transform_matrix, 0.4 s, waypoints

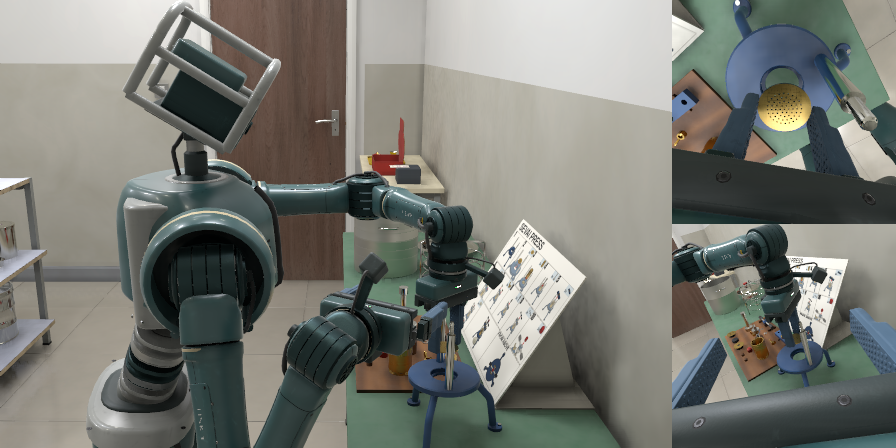R 301 -279 324, 60 79 -7, 80 -61 -3, 110. L 440 -71 163, 0 0 -100, -85 -52 0, 44. Base. Camera 88 -1098 655, 15 96 -26, 99 -15 0
right matrix: 0.067 0.795 0.603 0.301 0.037 -0.606 0.795 -0.279 0.997 -0.032 -0.070 0.324; gripper: 0.110
left matrix: 0.524 -0.852 0.004 0.440 -0.852 -0.524 -0.005 -0.071 0.006 -0.001 -1.000 0.163; gripper: 0.044
base: 0.000 0.000 0.000

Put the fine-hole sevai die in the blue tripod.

left matrix: 0.524 -0.852 -0.001 0.440 -0.852 -0.524 0.002 -0.069 -0.002 0.000 -1.000 0.135; gripper: 0.039
